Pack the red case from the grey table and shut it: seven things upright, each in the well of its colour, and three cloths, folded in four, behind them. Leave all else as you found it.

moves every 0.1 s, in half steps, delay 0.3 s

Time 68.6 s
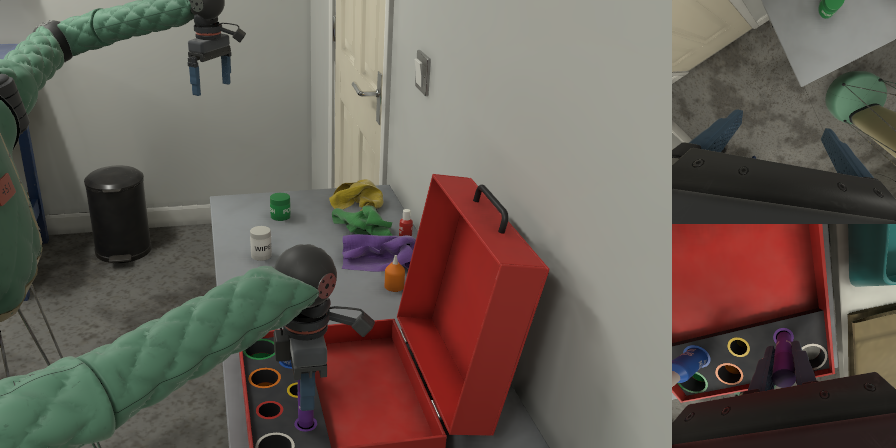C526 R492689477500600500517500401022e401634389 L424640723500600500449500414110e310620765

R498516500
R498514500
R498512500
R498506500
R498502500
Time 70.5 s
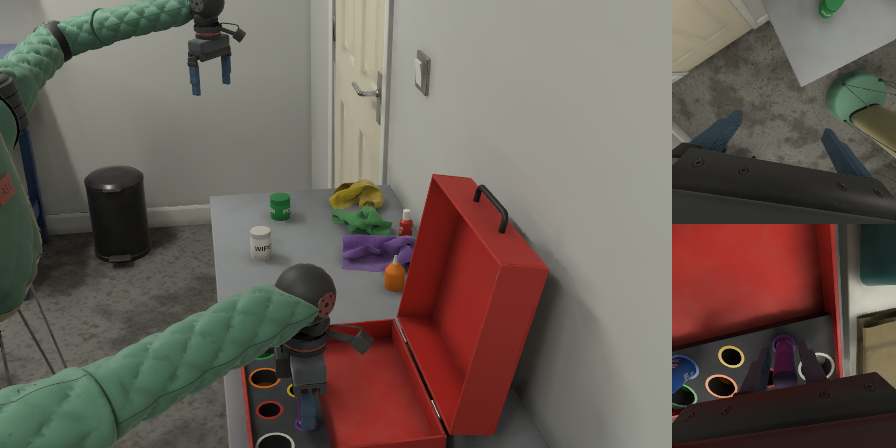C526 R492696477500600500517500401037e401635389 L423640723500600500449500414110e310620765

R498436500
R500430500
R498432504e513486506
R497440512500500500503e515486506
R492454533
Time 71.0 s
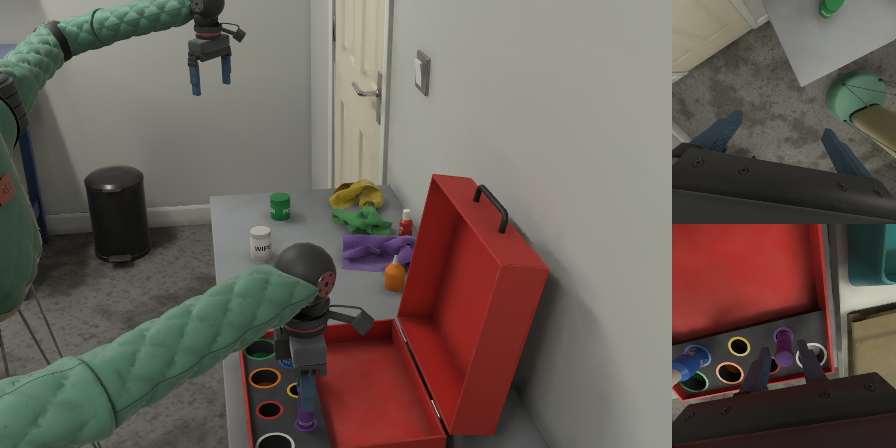C526 R492686477500600500517500401037e401633389 L424640723500600500449500414110e310620765

R485474557
R482490580
R478498596500500500504
R475500602
R475500602e571514549
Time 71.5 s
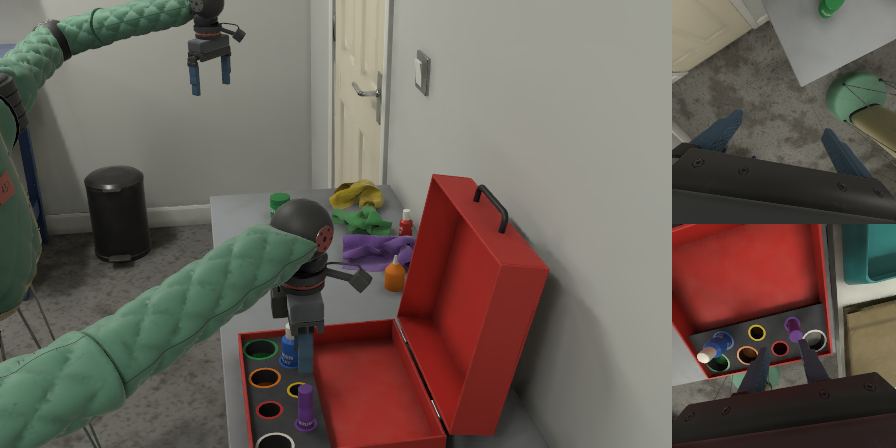C526 R490673484500600500517500401040e406631391 L423640723500600500449500414110e310620765

R475500602e572512553
R476498600502500500504e572512557
R476500602
R478500600
R478500600
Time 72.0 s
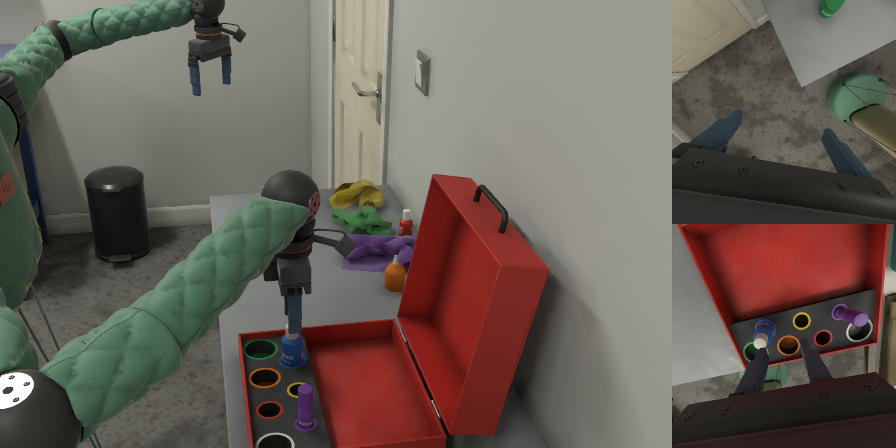C526 R485673510500600499516499401044e422634402 L424640723500600500449500414110e310620765

R476500600500500500504
R476500600
R478500598e566508583
R478500600
R476498598502500500505
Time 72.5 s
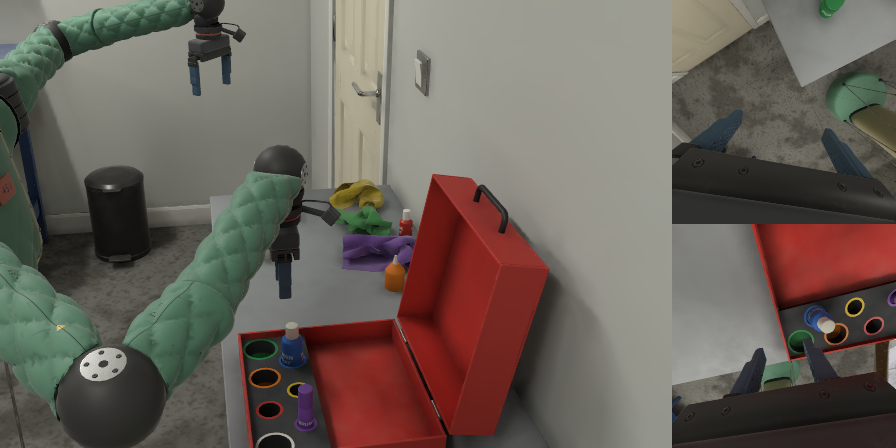C526 R479674538500600499516499401052e440638419 L424640723500600500449500414110e310620765

R476500598
R478500598
R476500600
R478500598500500498504
R476500600
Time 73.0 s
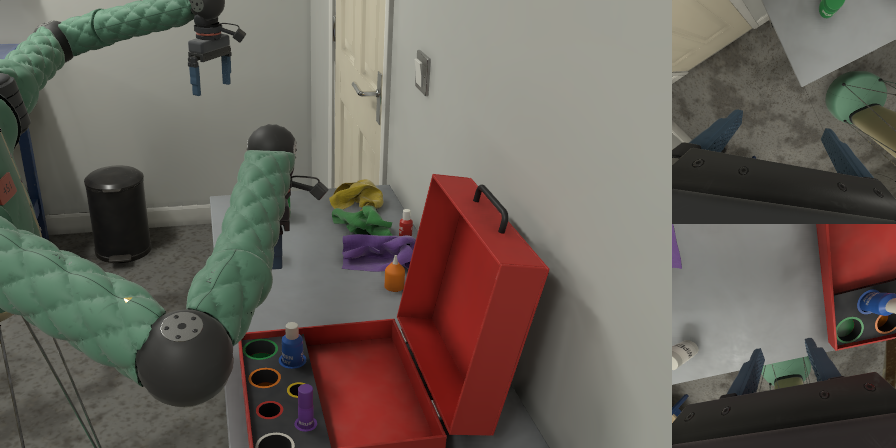C526 R474674564500600500516500401057e456640441 L424640723500600500449500414110e310620765

R476498600e540486604
R476498598e534480597
R478498596502500500504e528492600
R476500598
R478500598
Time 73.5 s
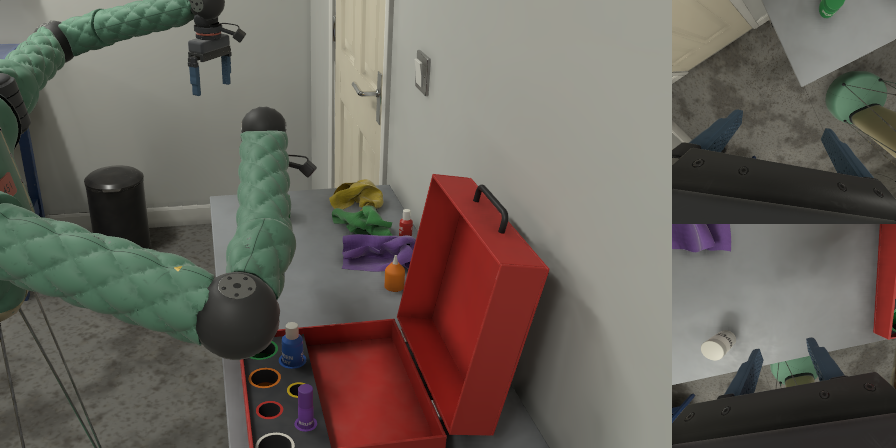C526 R468675592500600499516499401061e468641468 L424640723500600500449500414110e310620765

R479502590
R481506576
R486518551
R493530527502500500503
R497542510
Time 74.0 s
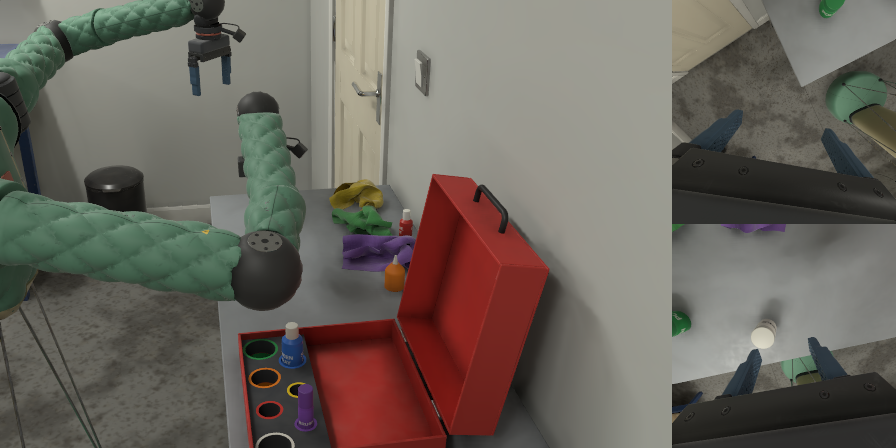C526 R463676618500600500516500401065e474639493 L424640723500600500449500414110e310619765

R498546502
R498536498
R498520498
R498508498
hold
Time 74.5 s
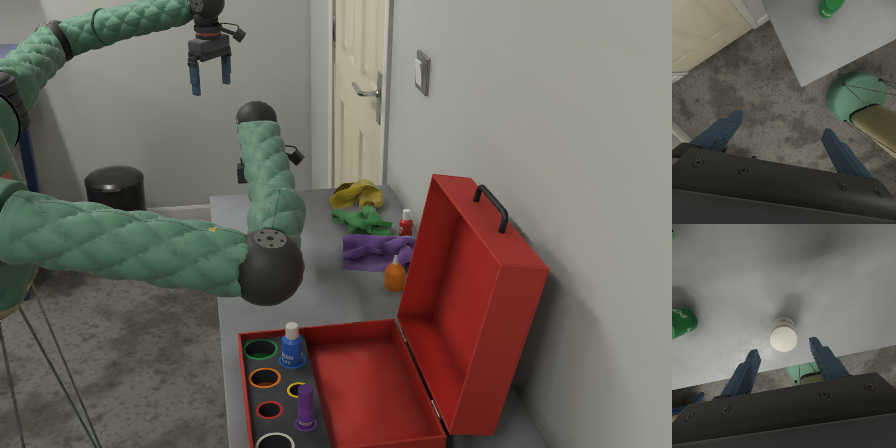C526 R461685626499600500516500401068e474644501 L424640723500600500449500414110e310619765

hold
hold
hold
R498502498
R498508498
R498518498
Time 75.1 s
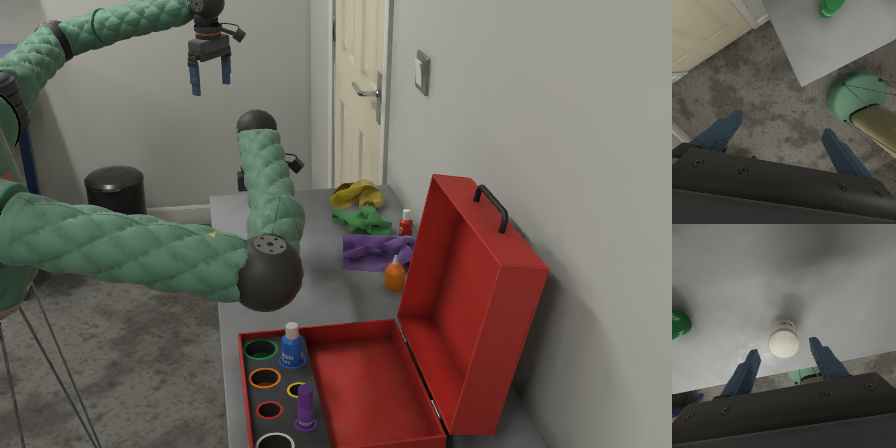C526 R461688626500600500517500401068e474646500 L423640723500600500449500414110e310619765

R498526498
R498532498
R498530498
R498522498
R498512498
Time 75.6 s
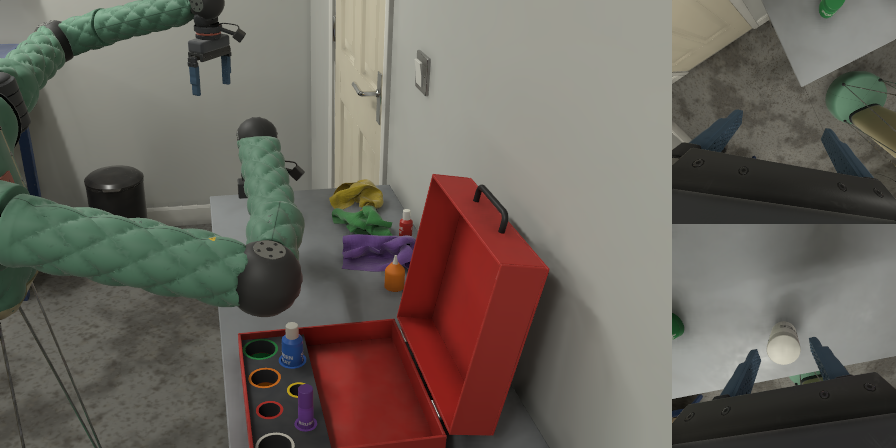C526 R461693626499600500516500401068e474648500 L424640723500600500449500414110e310619765

hold
hold
hold
R498498498500500500496
hold
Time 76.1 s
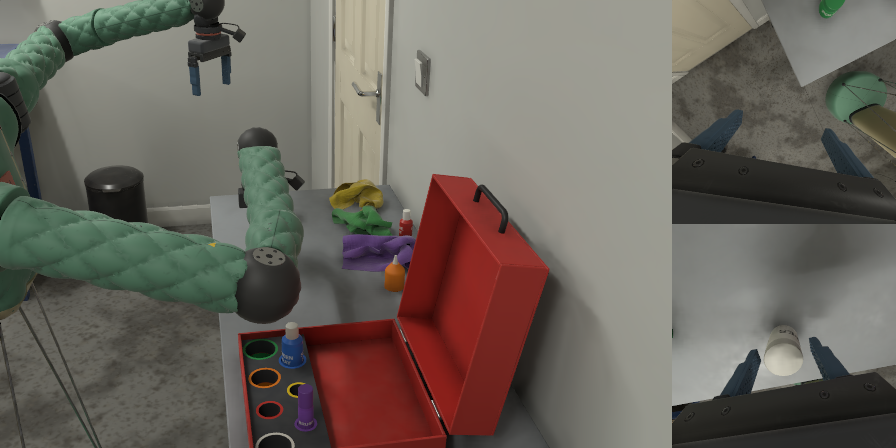C526 R461698626500600500516500401068e473651500 L423640723500600500449500414110e310619765

R498498500500500500496
R498496500500500498496
R498496498
hold
R498498498500500500496
R498498498
R498498498500500500496
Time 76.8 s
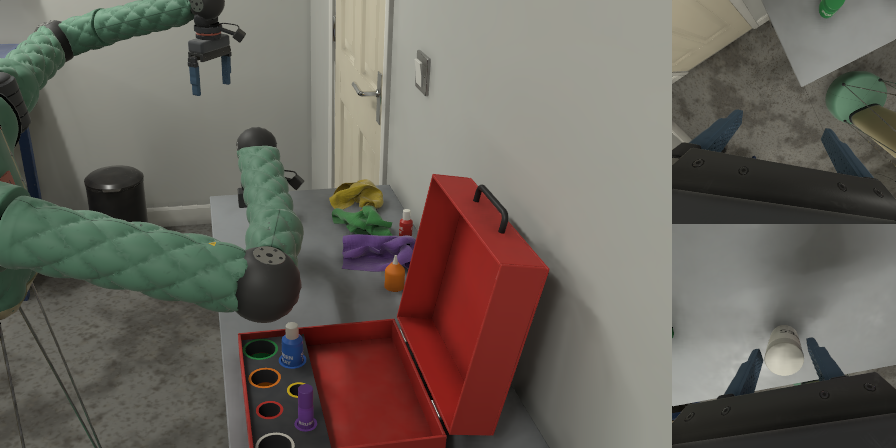C526 R461698626500600500517500401060e473651500 L424640723500600500449500414110e310619765

hold
R498496498500500500496
hold
R498496498500500500496
hold
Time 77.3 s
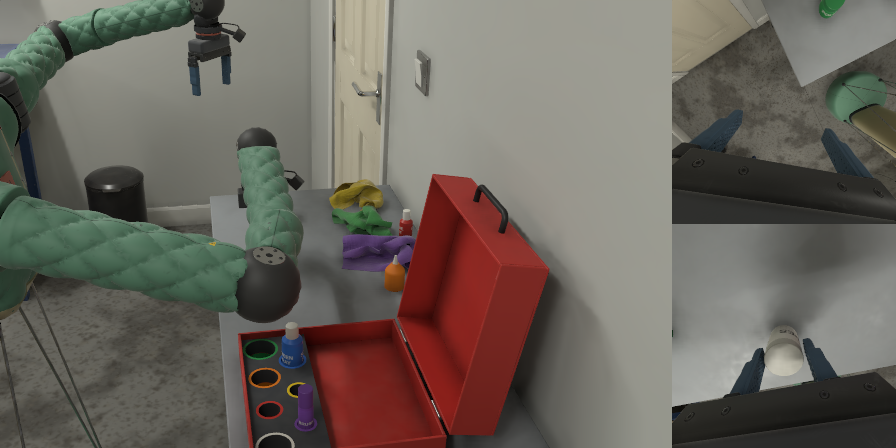C526 R461698626500600500517500401052e473651500 L424640723500600500449500414110e310619765

R498498498500500500496
hold
R498498498500500500496
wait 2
R498490496
R498480496500500500505
R497464492
R495450487
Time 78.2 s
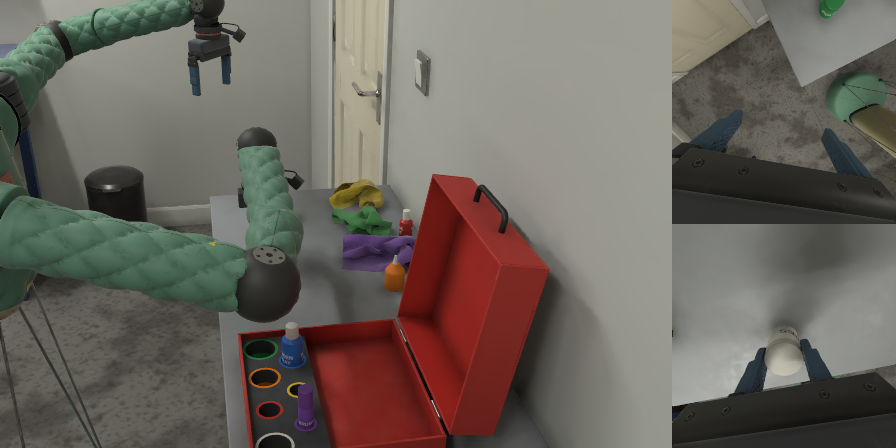C526 R461698626500600500517500401045e473651500 L424640723500600500449500414110e310619765

R494444479
R496448469
R499462445
R501476424
R501484407
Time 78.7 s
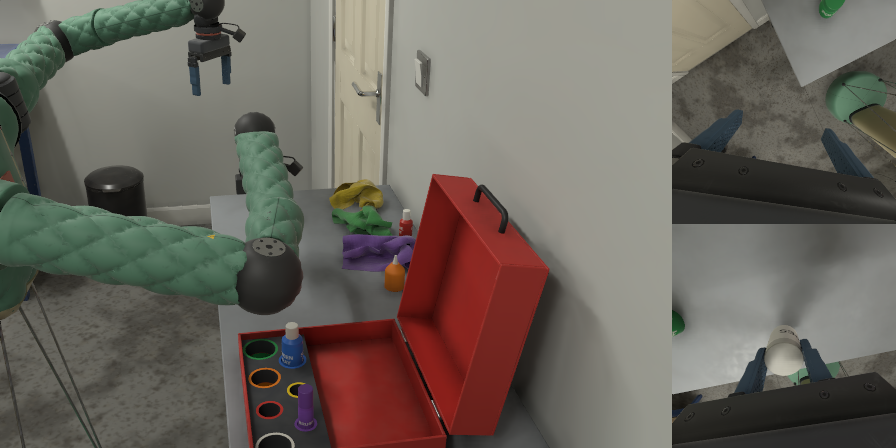C526 R461687622500600500517500401045e474646498 L424640723500600500449500414110e310619765

R500488399
R501492395
R503492396
R502492398
R503492396
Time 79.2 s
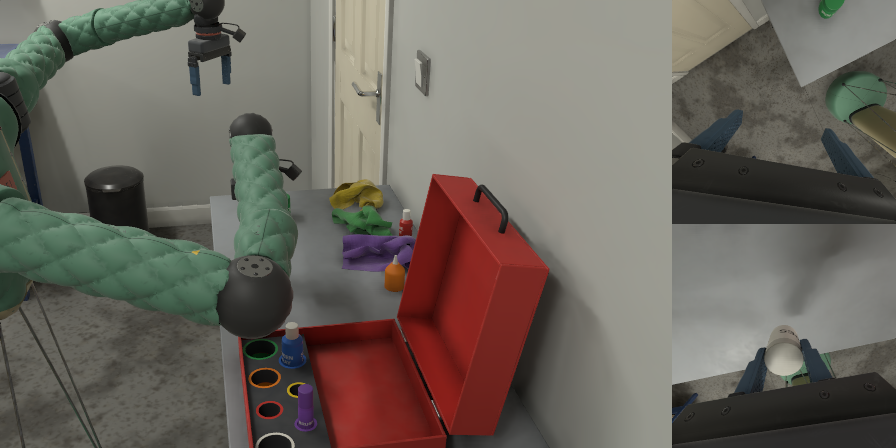C526 R461682601500600500516500401045e471643479 L424640723500600500449500414110e310619765

R501492395
R501492395
R502492398
R504492398
R504492398
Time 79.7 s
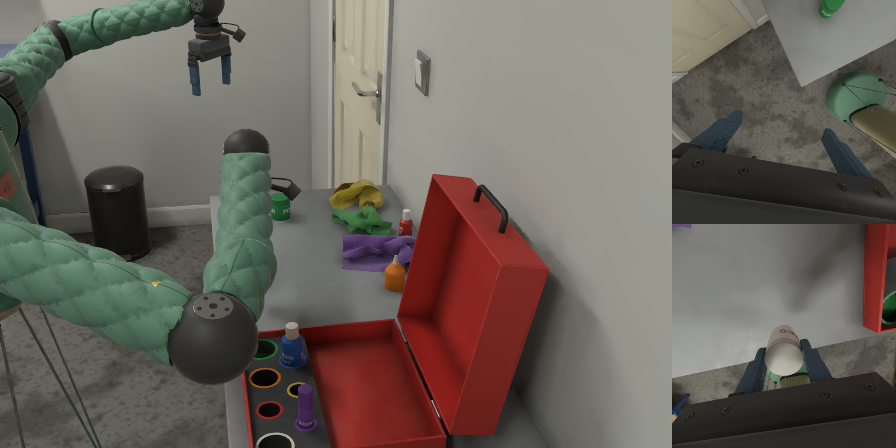C526 R462681574500600500517500401045e461641451 L423640723500600500449500414110e310619765

R507494396
R509496396
R511496397
R513496397e429480423
R515496397
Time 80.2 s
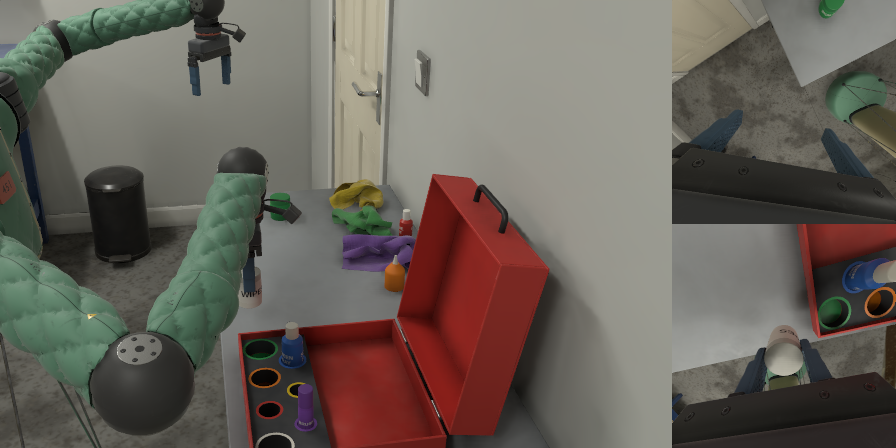C526 R463680547500600500517500401045e445639425 L423640723500600500449500414110e309619765

R517496397
R518496399
R519498397
R516498399
R517498397
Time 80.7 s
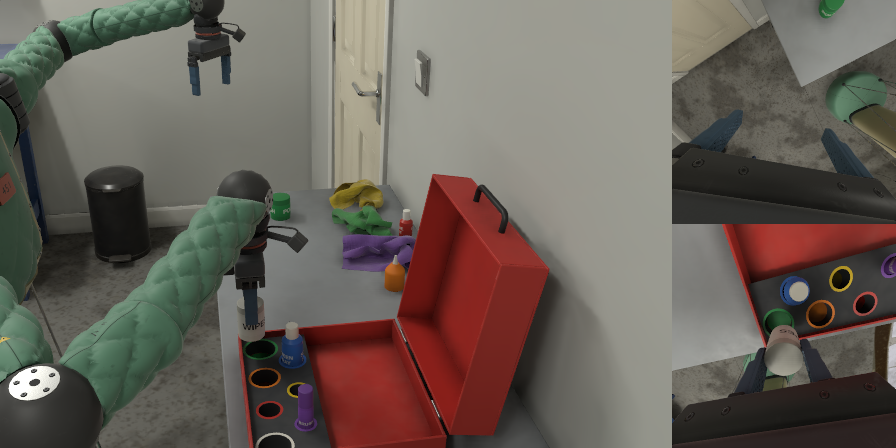C526 R467679520500600500517500401045e425635404 L423640723500600500449500414110e310620765

R516498399
R518498401
R520498406
R519498414
R519498424
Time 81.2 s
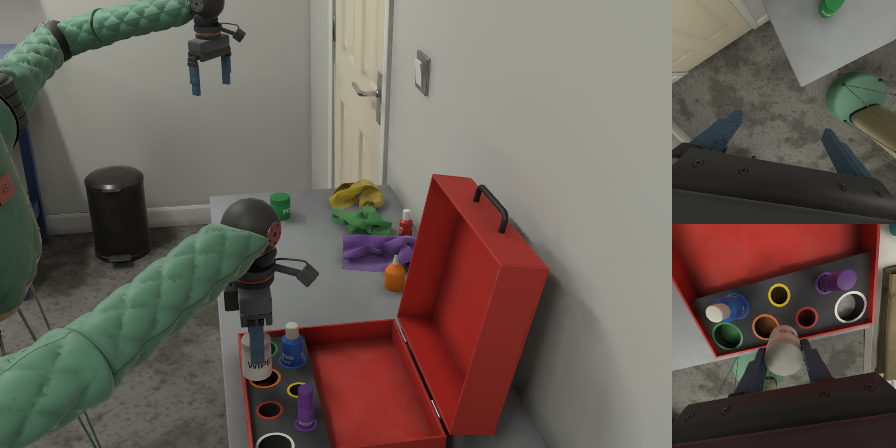C526 R472679494500600500517500401045e403631390 L423640723500600500449500414110e310620765

R520496432
R522498436
R521502442
R516510456
R510522471
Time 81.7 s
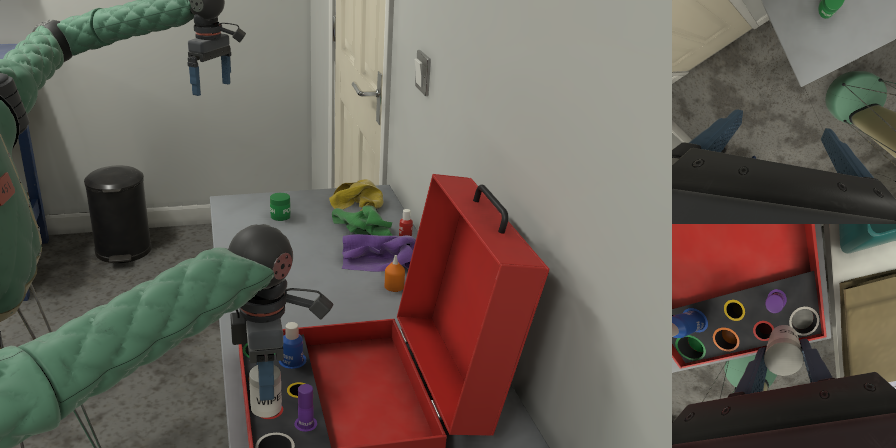C526 R478679473500600500517500401045e390628384 L424640723500600500449500414110e310620765

R504530486
R500526496
R498520498
hold
hold
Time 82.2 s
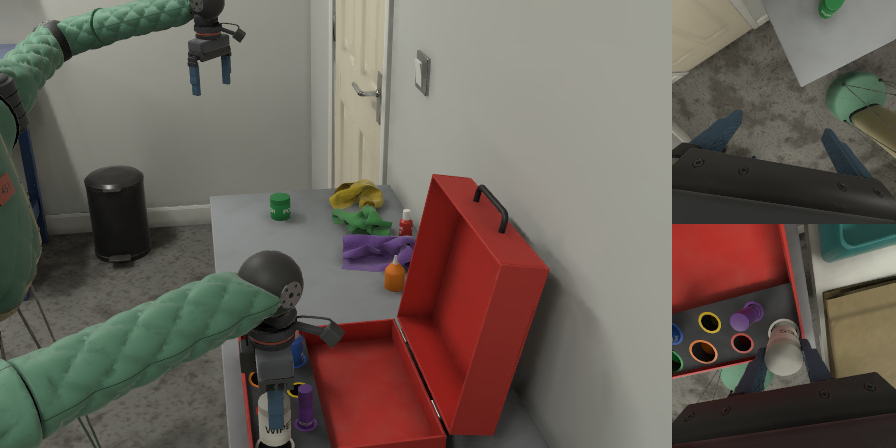C526 R481685465500600500517500401045e385628382 L424640723500600500449500414110e310620765

hold
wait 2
R498498502
hold
hold
R498496500
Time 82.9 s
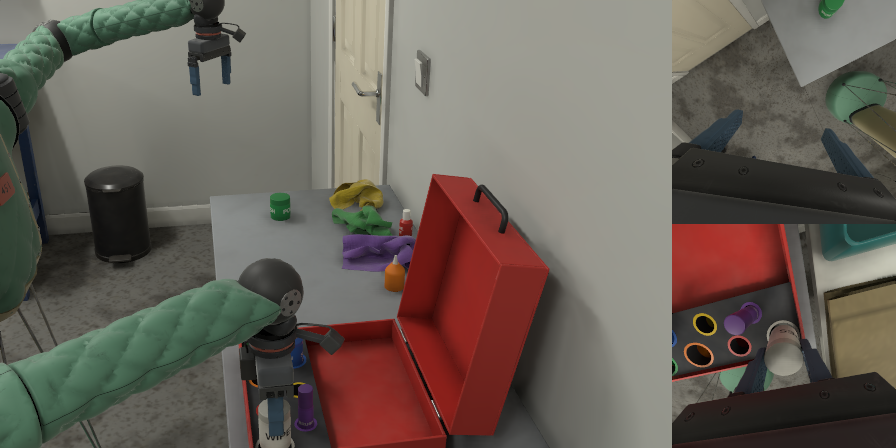C526 R481687465500600500516500401045e385628382 L424640723500600500449500414110e310620765

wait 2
R498500500
R498504500
R498508500
R498512498
R498516498
R498518500
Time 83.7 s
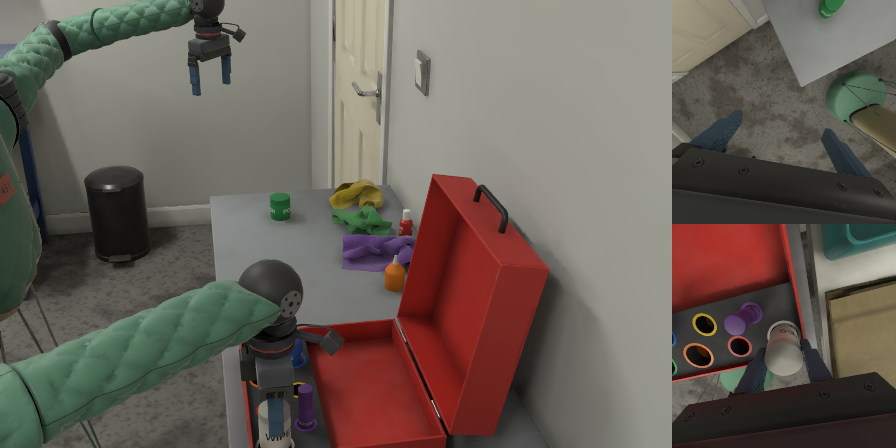C526 R481688465500600500517500401045e385628382 L424640723500600500449500414110e310620765

R498518500
R498518500e512498503
R498516500
R498512500
R498510500
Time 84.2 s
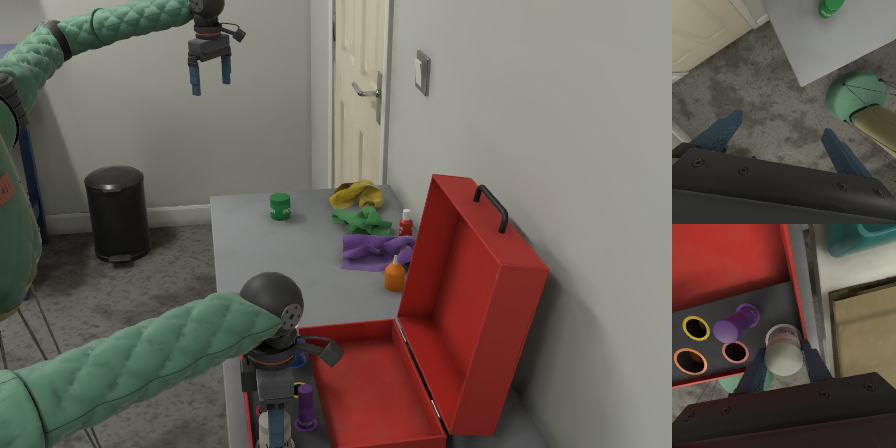C526 R481693465500600500517500401045e385629382 L424640723500600500449500414110e310620765

R498506500
hold
hold
R498502500500500500514
hold
hold
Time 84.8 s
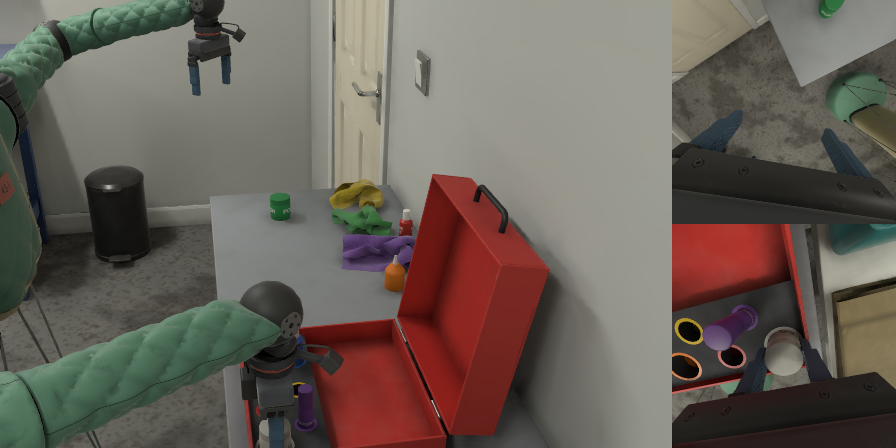C526 R481696465500600500516500401045e386629382 L423640723500600500449500414110e310620765

hold
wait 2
R498494498
R498484498
R498464498
R498448502
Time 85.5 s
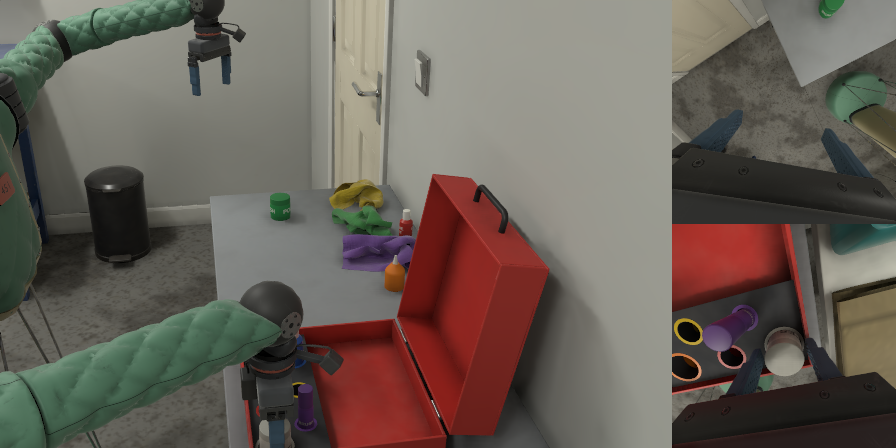C526 R481696465500600500516499401059e386629383 L424640723500600500449500414110e310620765

R497442506
R496444516
R491458539
R486472565
R481484586
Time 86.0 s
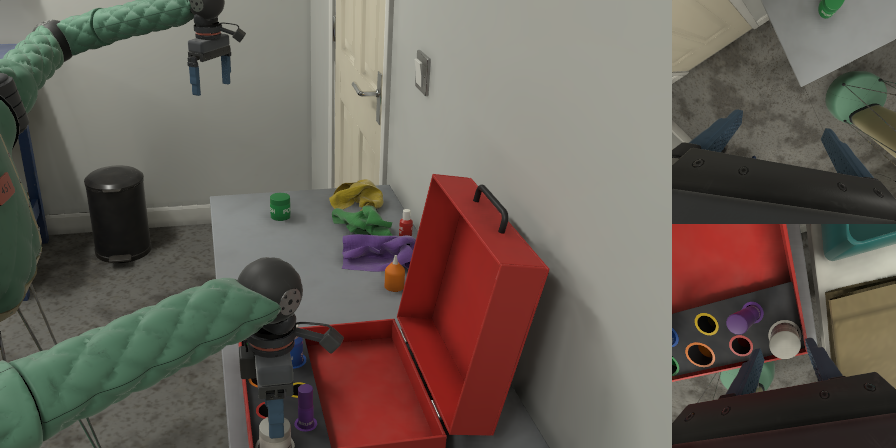C526 R481686466500600500516500401059e385628382 L423640723500600500449500414110e310620765

R482490597
R479492602
R480492600e578510540
R477492602e581508544
R477490602e584518553
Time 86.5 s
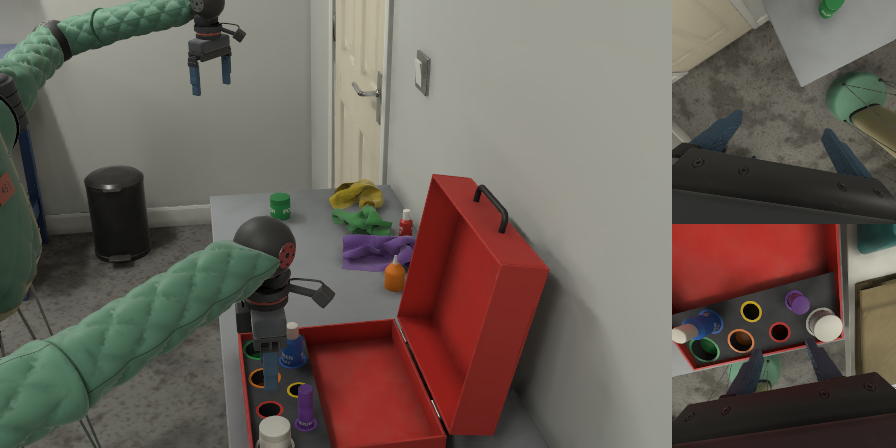C526 R477680486500600500516500401059e396630387 L424640723500600500449500414110e310620765

R479492602e584518555
R481492603
R483494603
R485492603
R488496599
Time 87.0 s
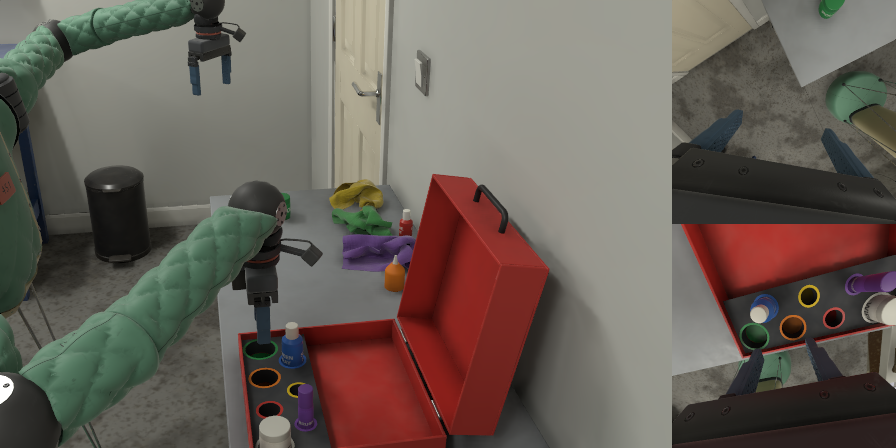C526 R472679513500600500516500401059e416633398 L424640723500600500449500414110e310620765

R489498603502498500503
R492498600e578512586
R494498600e576508590
R496498600
R498500600
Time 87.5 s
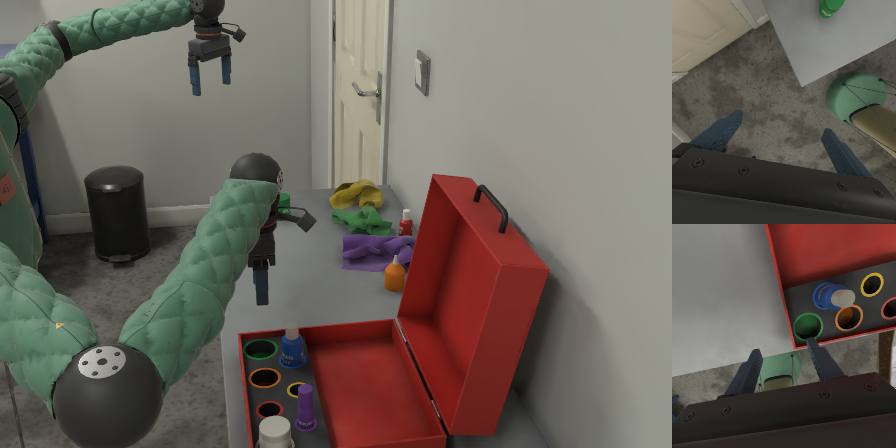C526 R470678541500600500517500401062e438637417 L424640723500600500449500414110e310620765

R498500600
R498500600500500500503
R496498600
R498498600
R497498604
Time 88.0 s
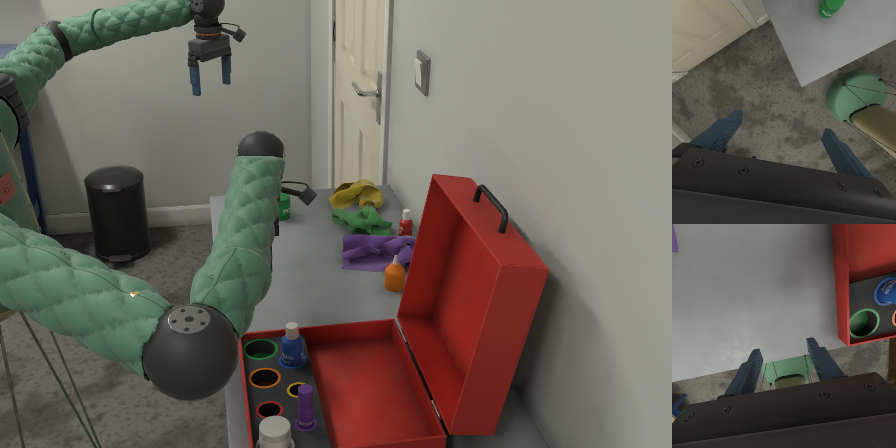C526 R469678568500600500517500401062e456640441 L424640723500600500449500414110e310620765

R498500602e539502610
R498500600e533500607
R498498600
R496498600502500498503
R498498600
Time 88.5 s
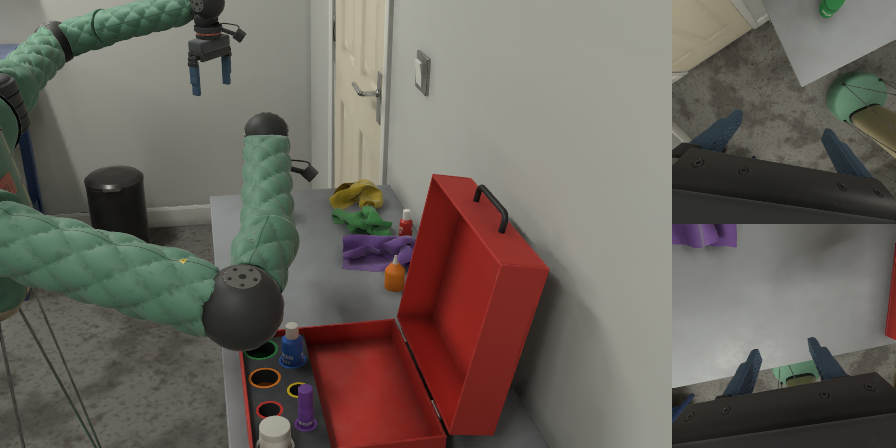C526 R469679596499600499517499401065e468641468 L424640723500600500449500414110e310620765

R498498602
R498498600
R498500602
R498500602
R496498600
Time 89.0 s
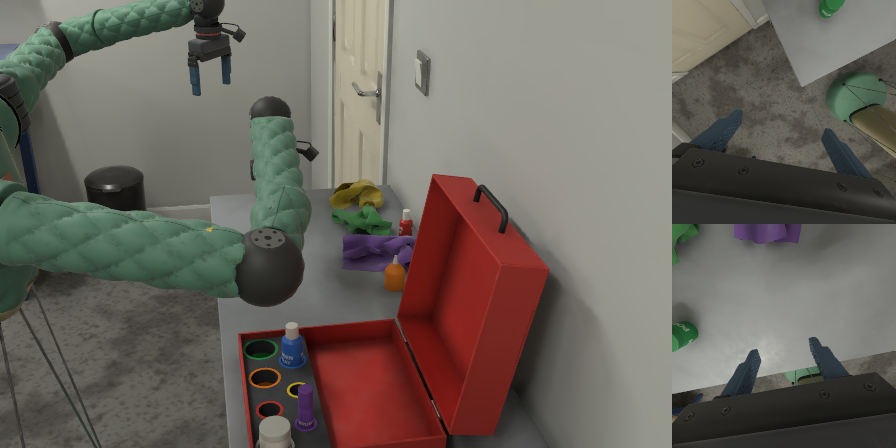C526 R469679623500600500517500401068e474640496 L424640723500600500449500414110e310620765

R496498600502500500503
R498498602
R498498602
R498498600500500498500
R497500590
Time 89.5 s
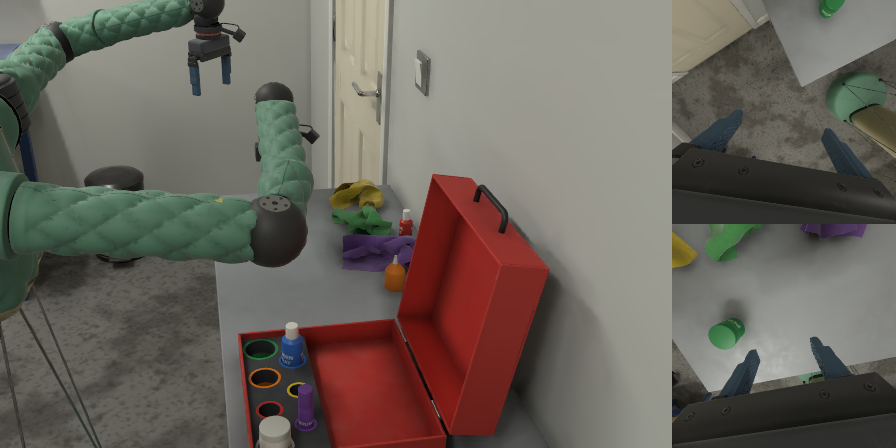C526 R469680651499600500517500401071e475639523 L424640723500600500449500414110e310620765

R497508570
R498516546
R499528522
R499538508
R498534500
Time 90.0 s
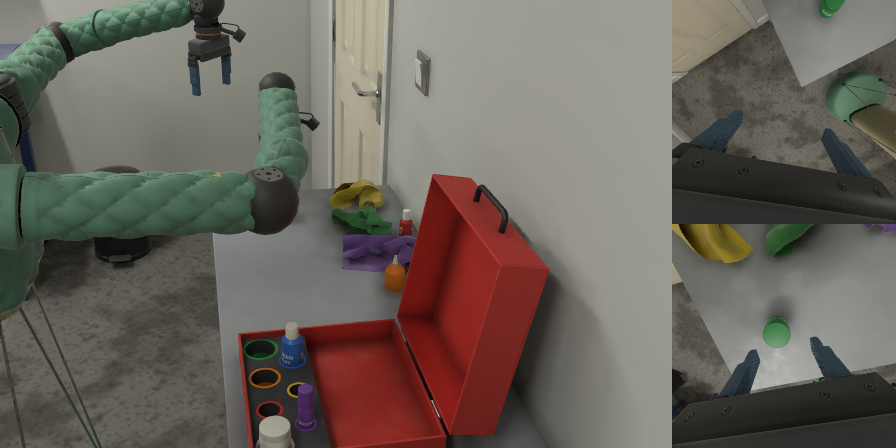C526 R469682675500600499517499401071e470637547 L423640723500600500449500414110e310620765

R498520498e492524513
R498508498
hold
hold
hold
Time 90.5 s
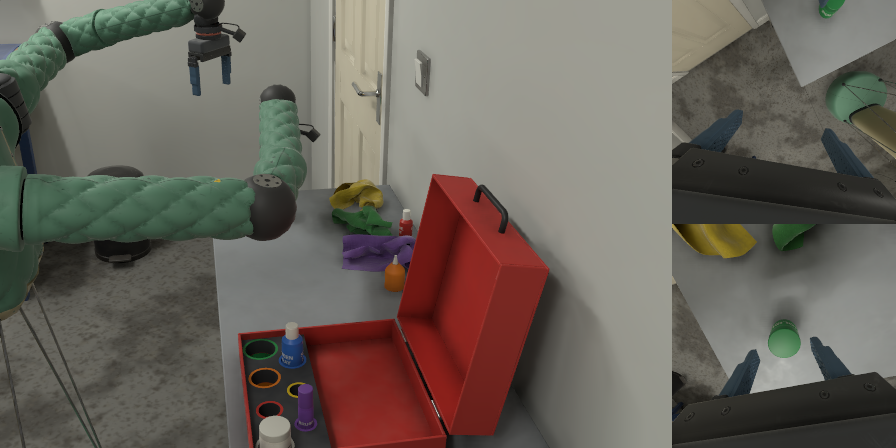C526 R469690677500600500517500401071e469641550 L424640723500600500449500414110e310620765

hold
hold
R499496496
hold
hold
R498496498
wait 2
R498504498
R498512498
R498524498
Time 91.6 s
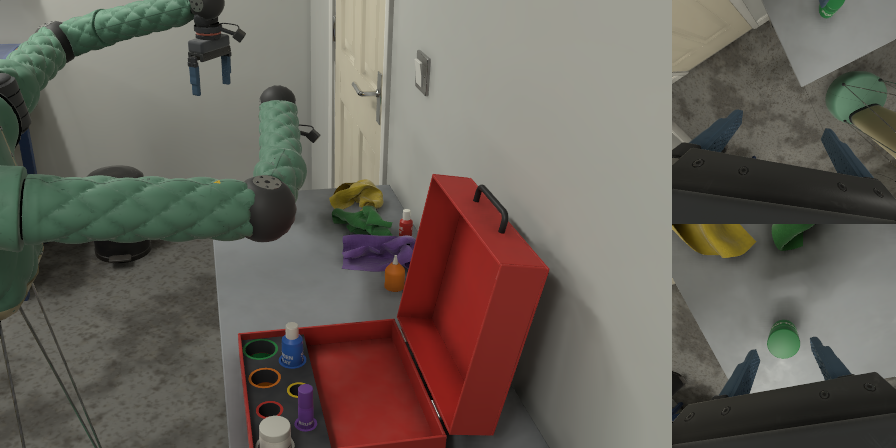C526 R469690677500600500517500401071e469642550 L424640723500600500449500414110e310620765

R498532498
R498530498
R498518498
R498506498
hold
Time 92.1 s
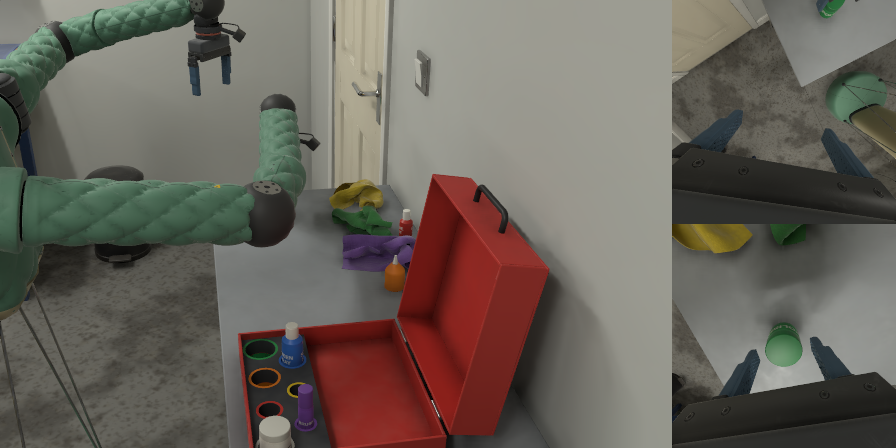C526 R469696677500600500517500401071e469645550 L424640723500600500449500414110e310620765

hold
hold
R498496498500500500495
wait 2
R498496498500500500495
hold
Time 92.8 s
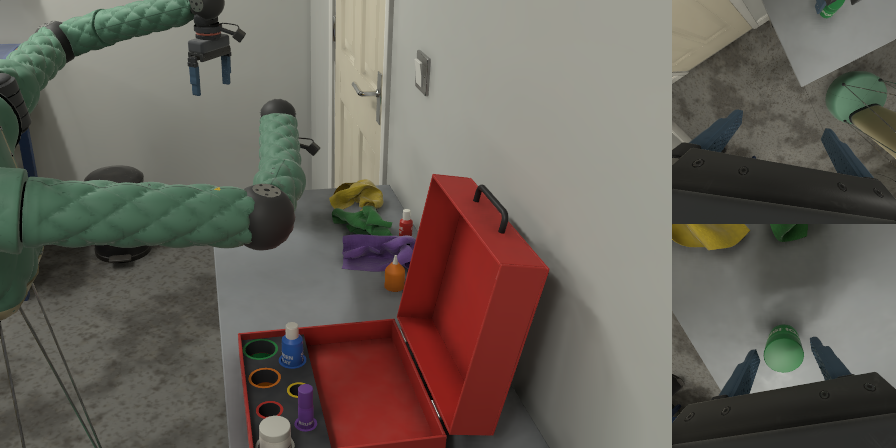C526 R469698677500600500517500401071e468646550 L423640723500600500449500414110e310620765

R498496498502500500495
hold
R498496498500500500495
R498496498
R498498498500500500495
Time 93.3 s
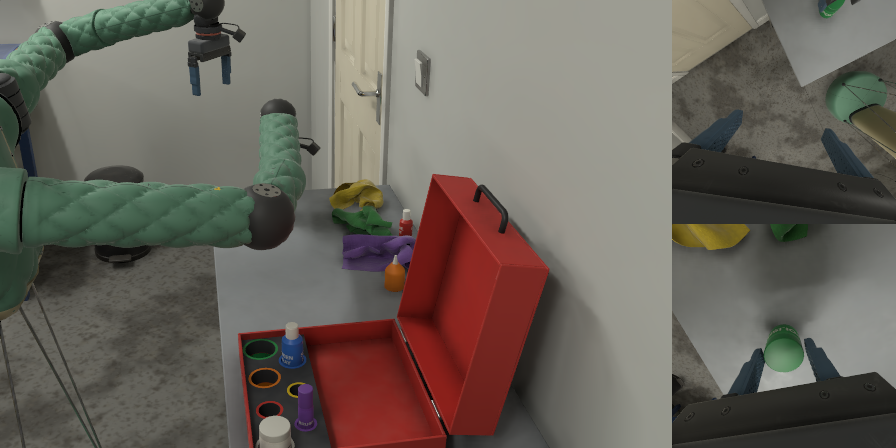C526 R469698677500600500517500401056e468646550 L424640723500600500449500414110e310620765

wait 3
R498498498500500500495
hold
hold
R498490496
R497480494
R497462490
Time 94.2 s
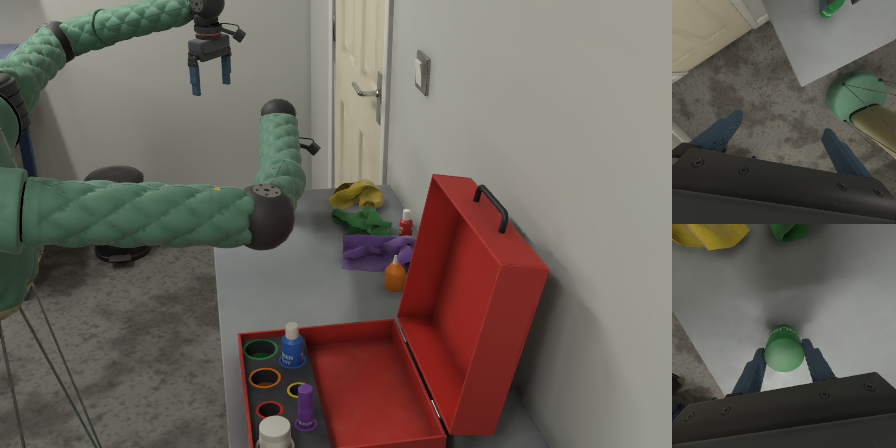C526 R469698677500600500517500401049e468646550 L424640723500600500449500414110e310620765

R496450485
R495444475
R495454461
R498468437
R496480415e514510433
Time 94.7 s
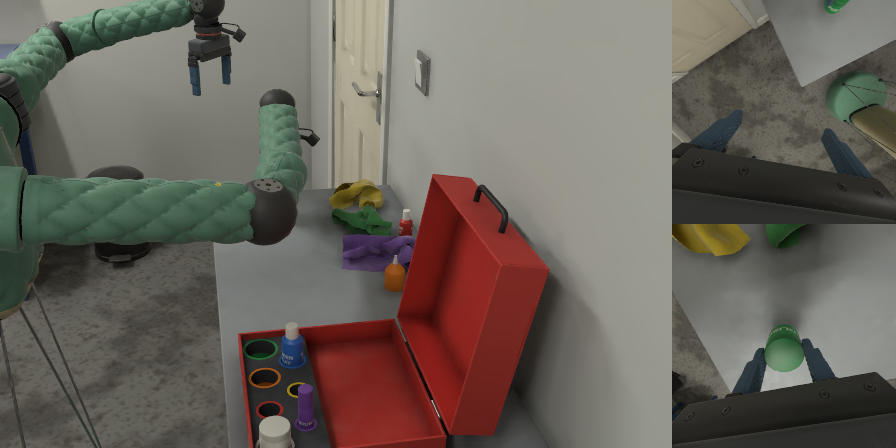C526 R468690675500600500517500402049e469643548 L424640723500600500449500414110e310620765

R498488401
R497492395
R497492395
R496492397
R497494397
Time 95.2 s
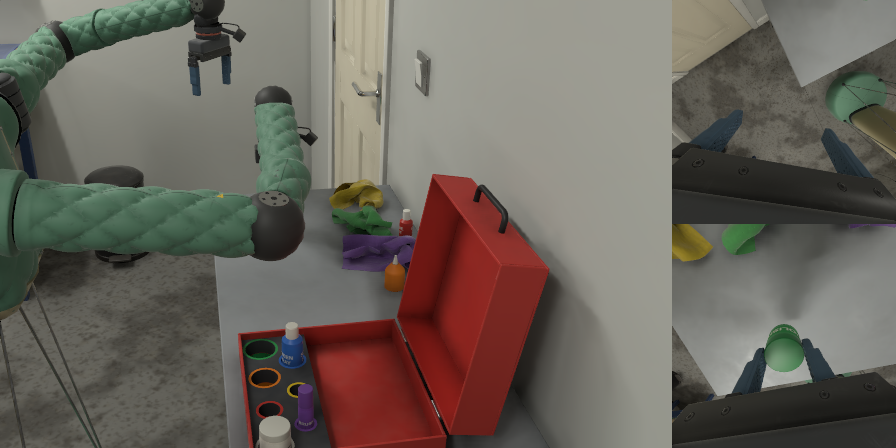C526 R468684655500600500517500401049e473641531 L424640723500600500449500414110e310619765

R497494395
R497492393
R497492393
R497492395
R497492395
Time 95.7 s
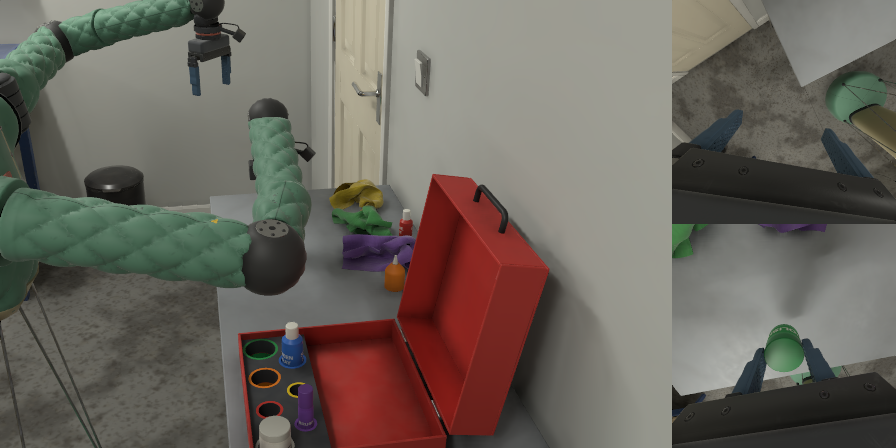C526 R467683628500600500517500401049e475642505 L423640723500600500449500414110e310620765

R496492397
R497494395
R497494395
R496492397
R497492397
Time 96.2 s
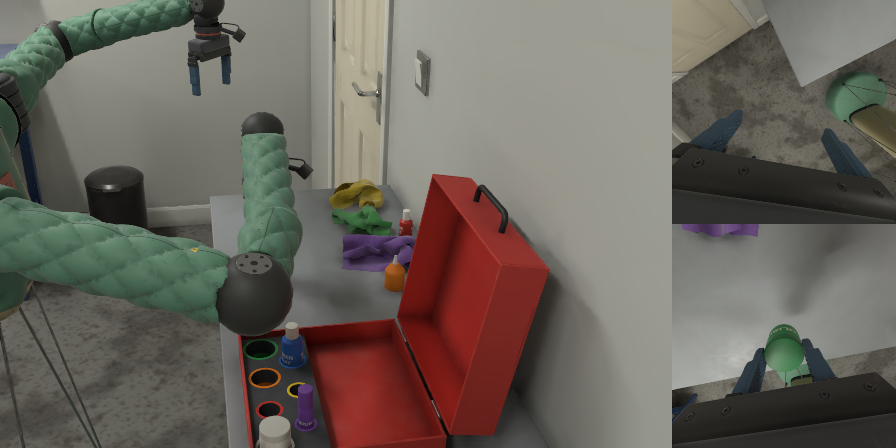C526 R467682600500600500517500401049e471641478 L424640723500600500449500414110e310620765

R498492397
R498492397
R498492397
R498494401
R500494403
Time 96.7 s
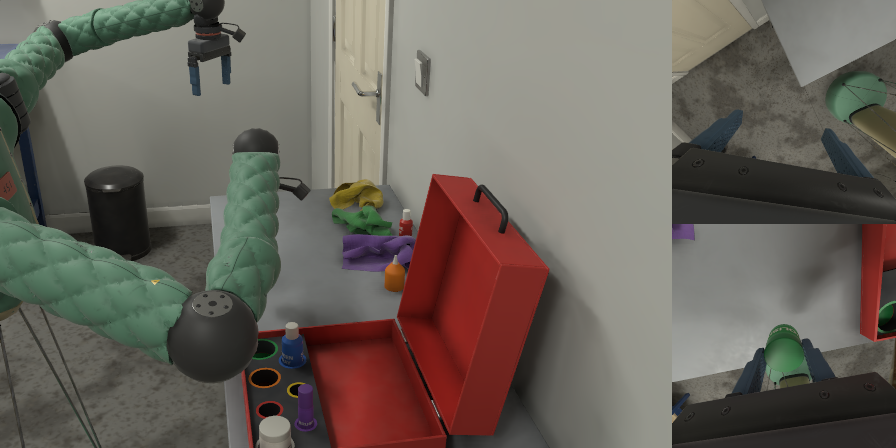C526 R466681573500600500517500401049e461640451 L424640723500600500449500414110e310620765

R502494414
R505496424
R507498428
R509498429
R510496431
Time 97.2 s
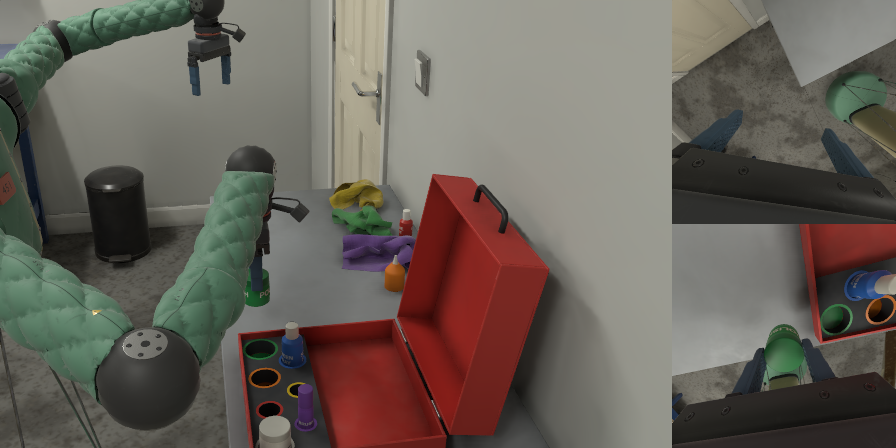C526 R466680549500600500517500401049e447639427 L423640723500600500449500414110e310620765

R512496431e455488452
R510502439
R508508449
R504522468
R502530484
